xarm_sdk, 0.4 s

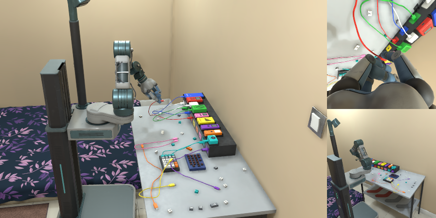R 416 219 180, 61 -10 -79, 78 -12 61, 0, tips 0 21 128, 12 0 160, 0 -19 95, -14 0 161. Base. Camera 322 -1707 1115, 6 89 -46, 100 -6 2
arm.set_servo_cartesian([415.9, 218.8, 179.6, 142.1, 0.3, 80.8])
arm.set_gripper_position(0)
arm.move_thumb(0.0, 21.5, 128.0)
arm.move_index(12.1, 0.0, 159.9)
arm.move_middle(0.0, -18.7, 95.3)
arm.move_ring(-14.4, 0.0, 160.9)
base.move(0.0, 0.0, 0.0)

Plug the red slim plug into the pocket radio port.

arm.set_servo_cartesian([431.4, 302.4, 198.7, 142.1, 0.2, 92.5])
arm.move_thumb(0.0, 27.4, 121.6)
arm.move_index(-2.2, 0.0, 152.4)
arm.move_middle(0.0, -23.3, 98.0)
arm.move_ring(-0.8, 0.0, 154.3)
base.move(0.1, 0.0, 0.0)
